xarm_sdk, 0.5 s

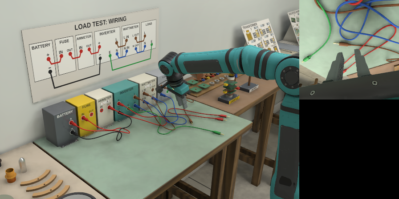R 570 -283 96, -17 -30 -94, 86 -51 1, 24. Camera 106 1005 742, 40 -82 -42, -90 -44 0
arm.set_servo_cartesian([570.3, -283.3, 96.3, 179.6, 20.3, 59.2])
arm.set_gripper_position(183)

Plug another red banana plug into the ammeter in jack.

arm.set_servo_cartesian([449.5, -367.1, 68.0, 179.8, 24.8, 13.5])
